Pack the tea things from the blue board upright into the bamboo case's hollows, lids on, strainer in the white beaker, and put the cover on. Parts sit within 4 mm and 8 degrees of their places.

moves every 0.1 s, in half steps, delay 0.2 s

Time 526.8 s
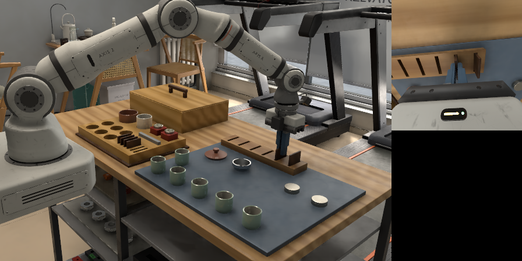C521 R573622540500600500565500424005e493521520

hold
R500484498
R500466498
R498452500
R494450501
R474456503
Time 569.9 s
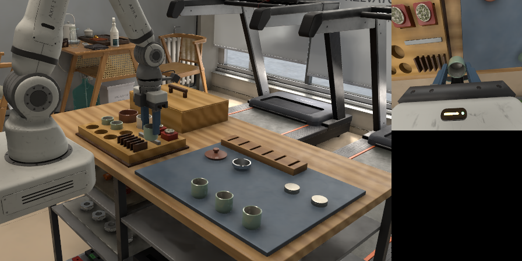C521 R471607549500600500565499424043e430471519

R440508596
R442512596
R445522593
R450530586
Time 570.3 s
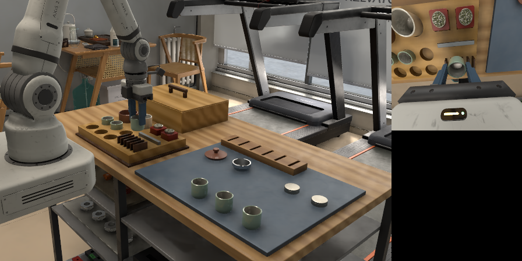C521 R458608569500600500565500424043e427473530

R464538561
R478542536
R491530516
hold
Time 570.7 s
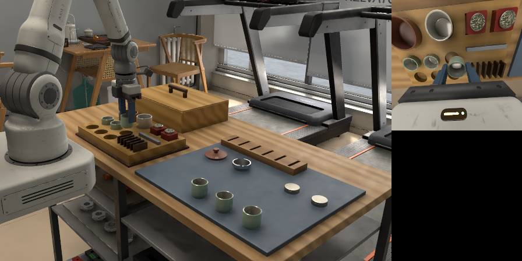C521 R448616586500600500565500424043e427478542

R500502500
hold
hold
hold
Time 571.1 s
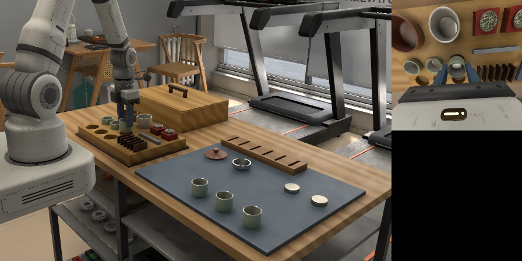C521 R448618586500600500565500424043e428479544

R502502500
R502508500
R500514500
R498518500
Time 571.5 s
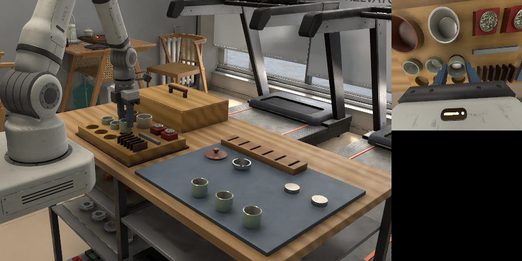C521 R448619586500600500565500424043e428480544

R500522500
R500522498
R500516500
R500510500
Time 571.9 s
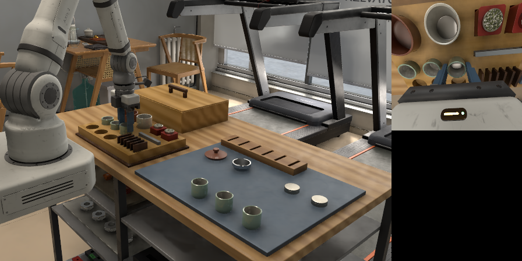C521 R448624586500600500565500424043e430482548

hold
hold
R500500500500500500510
R500500500500500500507
hold
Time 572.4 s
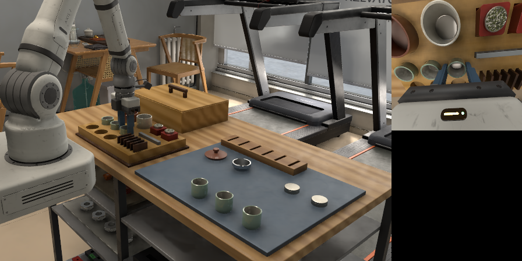C521 R448625586500600500565500424043e430483549

hold
hold
hold
hold
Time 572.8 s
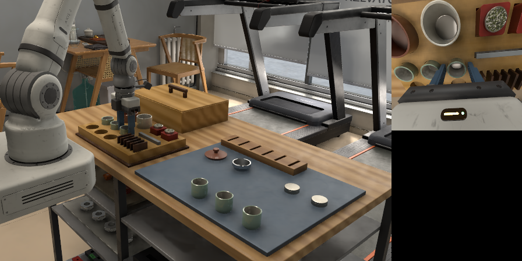C521 R448625586500600500565500424052e430483549

hold
hold
R500482500
R500464500
R500454498
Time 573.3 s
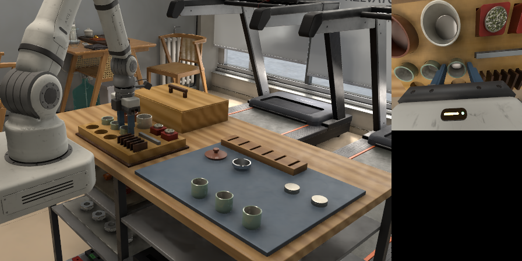C521 R448623587500600500565500424050e430482548

R501452496
R515464479
R527480457500500500510
R541490436
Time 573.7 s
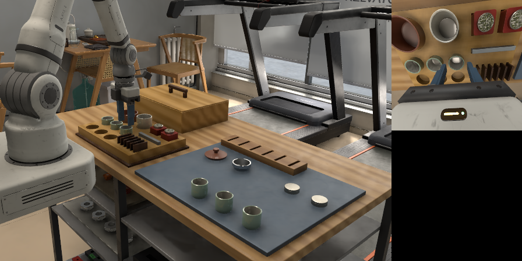C521 R449614585500600500565500424050e427477540

R553494420
R558498413
R559500410
R559500410
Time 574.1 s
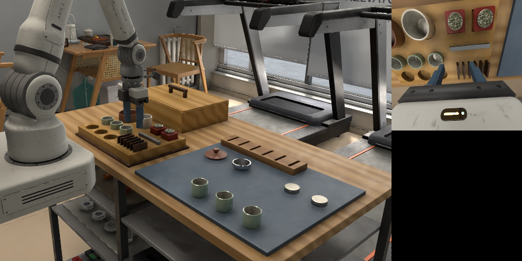C521 R461613566500600501565501424060e431474530

R559500410
R559498410
R559500408
R559500408
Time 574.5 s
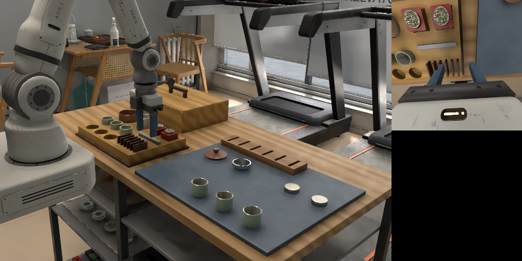C521 R474613547500600501565501424060e436473521

R559500410
R559500410
R559502410
R561502410
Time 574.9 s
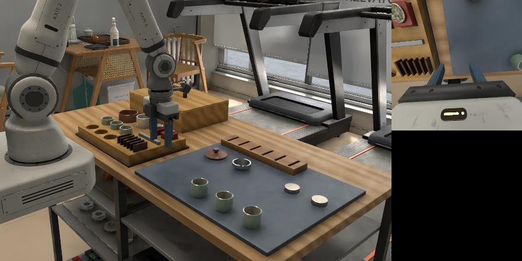C521 R487613527500600501565501424060e442473512

R561500410
R559502410
R559506410
R560510412
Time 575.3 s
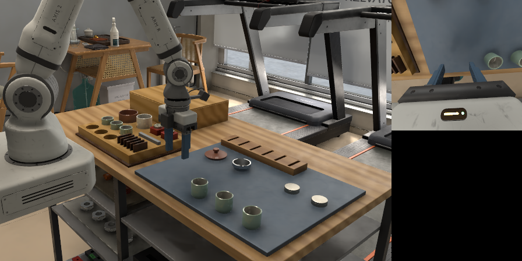C521 R498613510500600501565501424060e449475503

R556514417
R543518435
R529522458
R515516481
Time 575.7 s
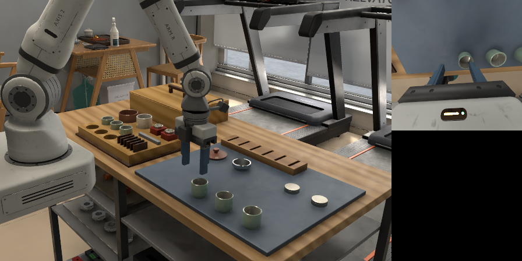C521 R509616492500600501565501424060e457480495

R505508495
R500502500
hold
hold
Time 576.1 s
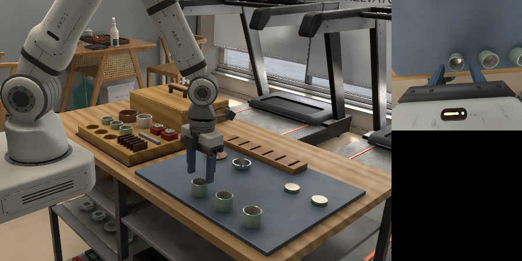C521 R510618490500600500565500424060e460482494

hold
R500508500
R500518500500500500492
R500528500
R500532500
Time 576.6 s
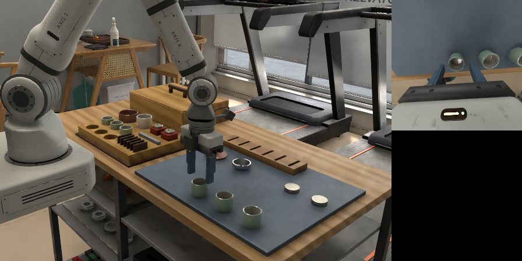C521 R510620490500600500565500424060e462482494

R500526500
R500516500
hold
hold
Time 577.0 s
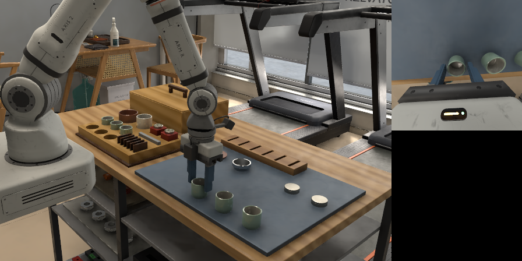C521 R511625490500600500565500424052e466485494

hold
R500500500500500500487
hold
hold
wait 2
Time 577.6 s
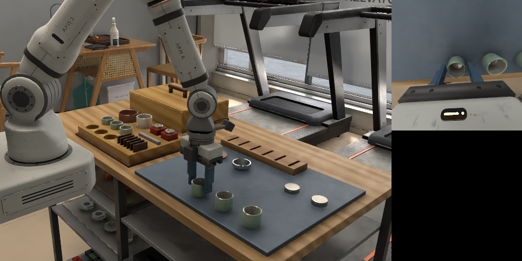C521 R511626490500600500565500424044e466486494

hold
R498500500500500500495
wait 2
R500500500
hold
R500490500
R500474500
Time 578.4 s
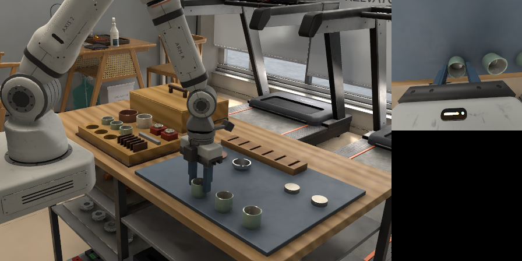C521 R510626491500600500565500424043e466486494

R492458510
R482444524
R467444542
R452454563
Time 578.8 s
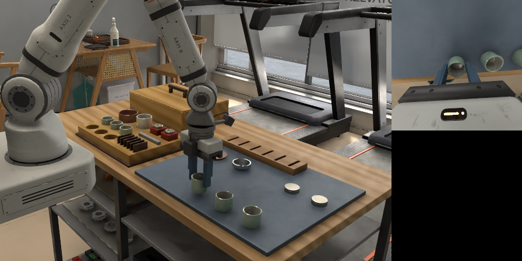C521 R509619492500600500565500424043e459480495

R440468576
R435478581
R434488583
R434494583
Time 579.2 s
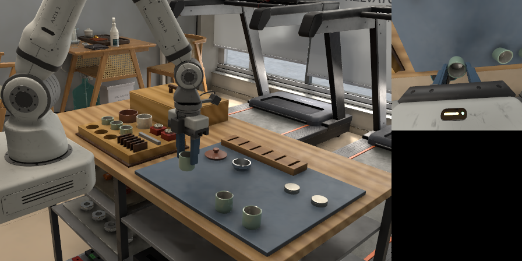C521 R497610508500600500565499424043e445474503

R434498583
R434500583
R434500583
R432500583
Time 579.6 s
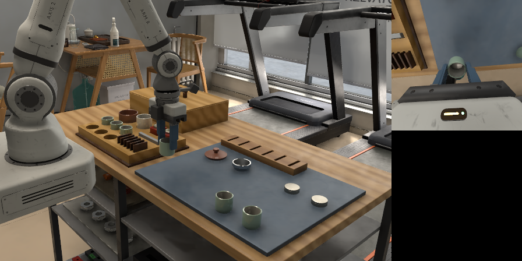C521 R484609524500600500565499424043e437471509

R431500581
R431500581
R431500581
R429500582
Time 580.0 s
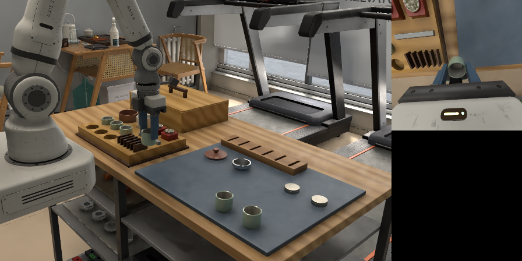C521 R469609542500600500565499424043e430470516

R429500580
R429500580
R429502580
R429502580
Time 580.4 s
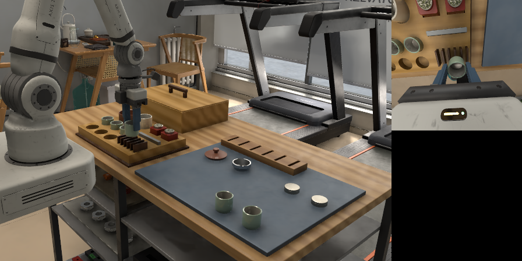C521 R454609559501600500565499424043e424470523

R429500580
R427502580
R427504580
R427508578
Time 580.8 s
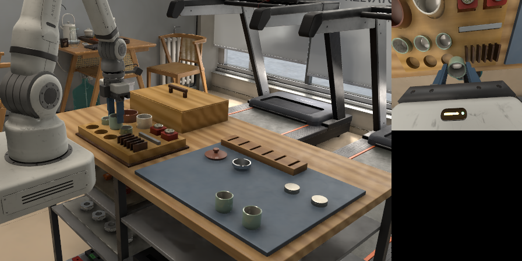C521 R439609576500600500565500424043e419472531

R429514578
R430522573
R444528561
R463534541
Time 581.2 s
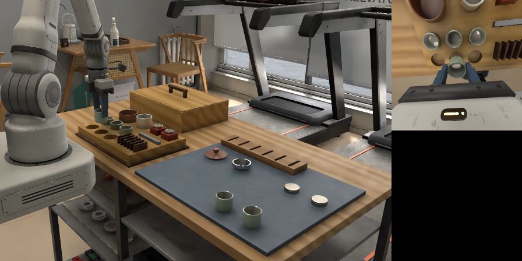C521 R423611592500600500565500424043e413476543

R481530522
R493518507
hold
hold
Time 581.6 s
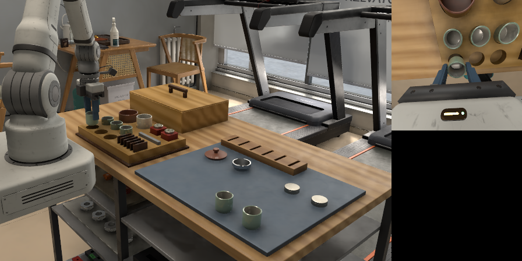C521 R416618600500600500565500424043e411480550

hold
R500504502
R500510502500500498500
R500516500
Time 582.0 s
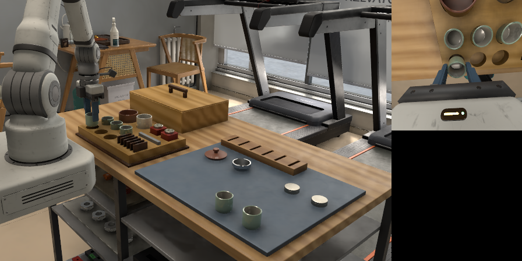C521 R416618600500600500565500424043e411481551

R500518500
R500520498
R500522500
R500516500
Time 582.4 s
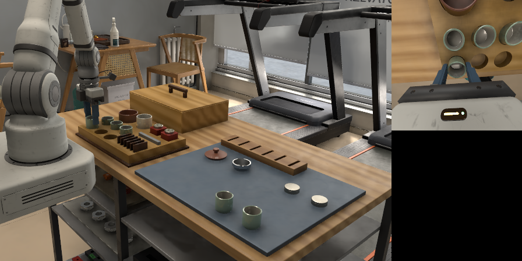C521 R416622600501600500565500424043e411483554

R500510500
hold
hold
hold
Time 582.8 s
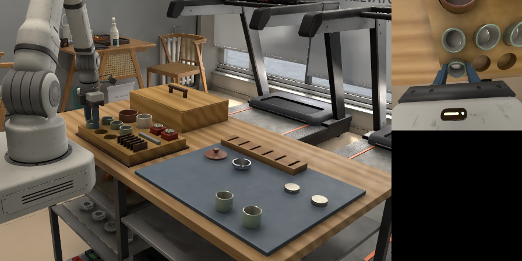C521 R416625600501600500565500424043e411484556

R500500500500500500510
R500500500500500500507
hold
hold
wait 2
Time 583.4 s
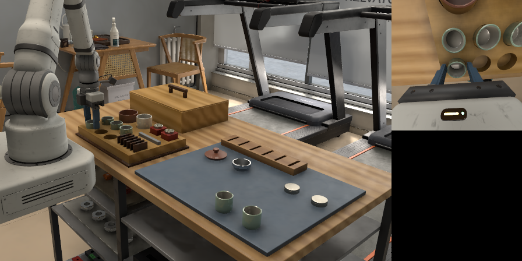C521 R416625600501600500565500424050e411484556

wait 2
R500482500
R500464500
R502452498
R505452495
R521464480
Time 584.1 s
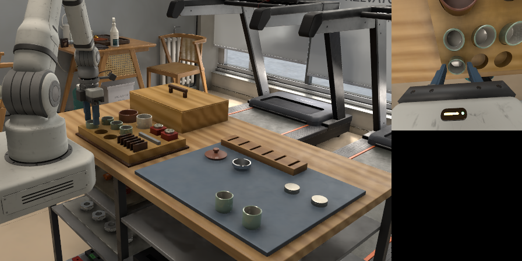C521 R416618600501600500565500424050e411481551

R539480458500500500510
R556490439
R568494427
R575498422
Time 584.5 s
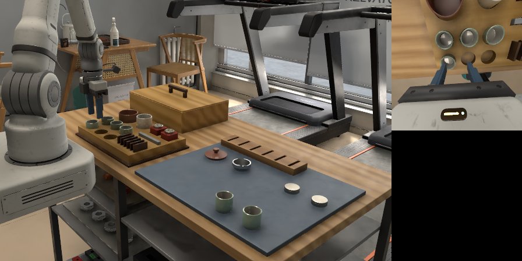C521 R424613592500600501565500424052e414476542

R577500419
R575500420
R575500420
R575500418
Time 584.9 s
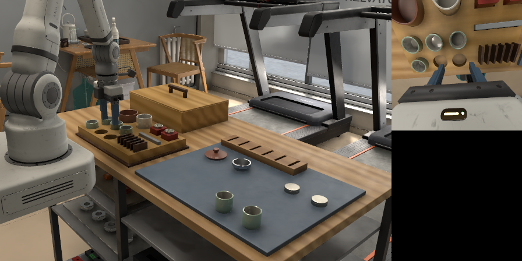C521 R440613574500600501565500424060e421473533

R575500418
R575500418
R575500418
R575500418
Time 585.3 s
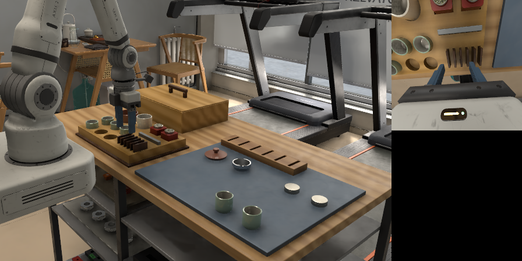C521 R456613557500600501565501424060e428472524

R575500418
R575500418
R574500416498500500500
R574500416
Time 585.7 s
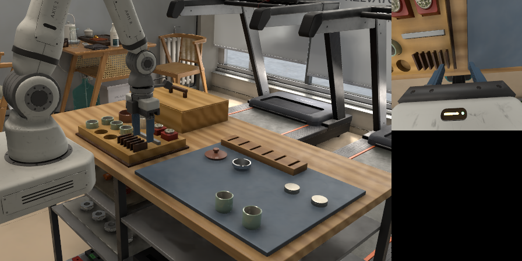C521 R474613536500600501565501424060e435472516

R574500416
R572500416
R572500414
R572500414
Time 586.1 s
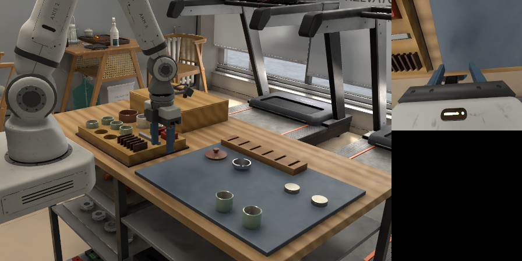C521 R489613518500600501565501424060e443473508

R574500414
R572500414
R572502414
R572504414
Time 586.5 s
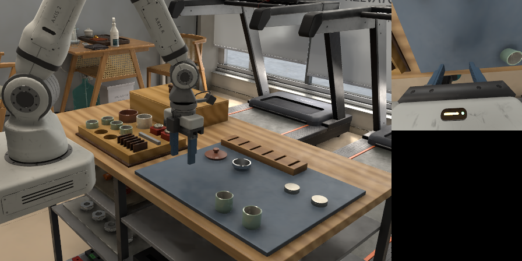C521 R504613500500600501565501424060e452476500

R572506414
R568508415
R563512420
R550520438
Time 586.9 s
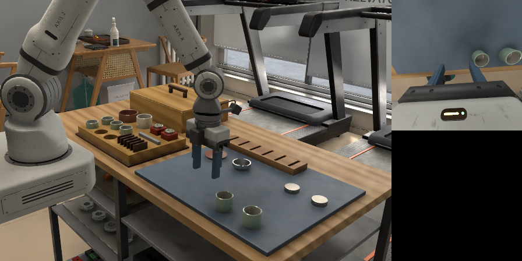C521 R519614481500600500565500424060e461482491

R533524460
R515516481
R505506495
hold
